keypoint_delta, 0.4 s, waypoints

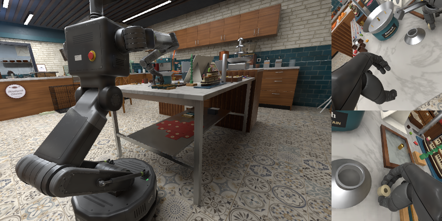R -72 117 1266, 0 100 0, 94 0 35, 25, tips 15 25 125, 24 64 126, 6 67 126, -10 40 66, -21 39 59. L -371 -18 1304, 0 100 0, -71 0 -70, 48, tips 15 -15 125, 24 -78 126, 6 -78 126, -9 -40 66, -21 -39 59. Base. Camera 934, -1 27 96, 100 4 0

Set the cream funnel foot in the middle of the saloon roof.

R500500500517500506483500494t500503500i500496500m500493499r500500500l500500499 L500500500t500500500r500500499l500500500 B500500500
